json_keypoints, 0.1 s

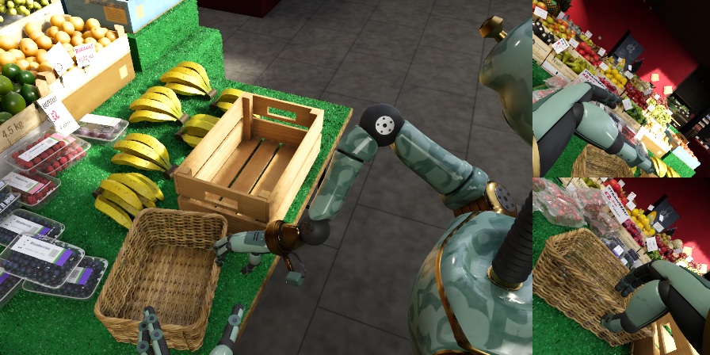R 482 -22 152, 34 6 -94, 93 17 34, 38, tips 12 14 104, 18 64 106, 4 65 106. L 388 239 430, 47 -88 2, -88 -47 -3, 81, tips 13 10 103, 18 -89 104, 3 -89 105. Camera 209 458 887, 29 -68 -67, -92 -39 0
{"right": {"points": [441.3, -28.8, 265.2, 454.8, -26.4, 142.4, 508.7, -16.7, 162.4], "thumb": [12.1, 13.8, 104.3], "index": [17.7, 64.3, 105.5], "middle": [3.5, 65.0, 105.6]}, "left": {"points": [332.4, 344.7, 428.1, 343.8, 215.1, 428.7, 432.8, 262.0, 431.7], "thumb": [12.7, 10.2, 103.3], "index": [17.8, -89.0, 104.3], "middle": [3.4, -89.5, 105.3]}}

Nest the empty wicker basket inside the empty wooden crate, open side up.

{"right": {"points": [469.2, -31.6, 263.9, 482.7, -29.3, 141.1, 536.7, -19.6, 161.1], "thumb": [12.2, 13.5, 104.4], "index": [17.7, 64.5, 105.5], "middle": [3.6, 65.1, 105.7]}, "left": {"points": [332.9, 344.7, 428.0, 344.3, 215.1, 428.4, 433.2, 262.0, 431.5]}}
